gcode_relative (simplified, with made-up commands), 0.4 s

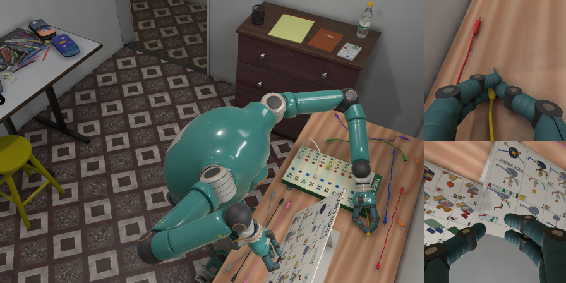R 367 -399 1079, 46 21 -86, -49 87 -5, 22, tips 0 -20 145, 12 19 147, -12 19 147. L 599 60 776, 43 -66 -61, -88 -16 -45, 0, tips 0 6 143, 12 -1 144, -12 -13 147. Base. Camera 491 -1016 2193, -33 61 -72, 88 48 0

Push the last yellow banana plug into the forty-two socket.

T2 G91 G1 X-1.1 Y-2.6 Z26.6 A0.8 B1.2 C0.2 S0.0
T2 M100 (thumb) 0.0 -6.1 -3.0
T2 M100 (index) 0.0 4.7 -2.9
T2 M100 (middle) 0.0 5.1 -3.7
